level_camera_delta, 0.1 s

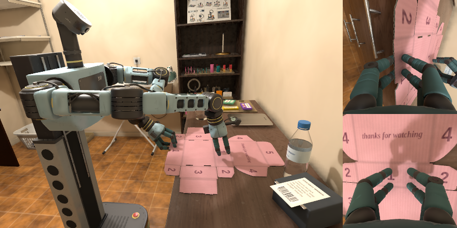R 183 431 696, 25 96 10, -11 13 -99, 29, tips 19 -23 131, 19 23 131, -19 23 131, -19 -23 131. L -24 464 804, 72 68 -10, 68 -73 -9, 2, tips 19 10 130, 19 -8 130, -19 -8 129, -19 11 130. Base. Camera 1270, -2 36 93, 100 7 0

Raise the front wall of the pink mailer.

R501522500500500500501t500500500i500499500m500500500r500500500 L501492500501500503498t500488495i500515492m500514493r500480490 B500500500
